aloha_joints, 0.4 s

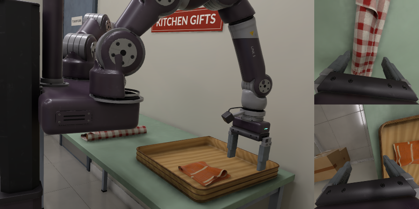R joints 13 32 33 91 0 25 -19, 441 -276 162, 0 0 -100, -10 99 0, 94. L joints 49 54 27 78 0 21 -41, 339 511 66, 0 1 -100, -14 99 1, 94. Torso joints 840. Base. Camera -169 -780 444, 49 85 -18, 87 -49 8
[0.858, 0.935, 0.468, 1.360, -0.002, 0.369, -0.717, 1.00, 0.227, 0.552, 0.568, 1.581, -0.004, 0.434, -0.325, 1.00, 0.840, 0.000, 0.000, 0.000]

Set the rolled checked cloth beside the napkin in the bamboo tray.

[0.854, 1.033, 0.479, 1.297, -0.003, 0.324, -0.714, 1.00, 0.227, 0.552, 0.568, 1.581, -0.004, 0.434, -0.325, 1.00, 0.840, 0.000, 0.000, 0.000]
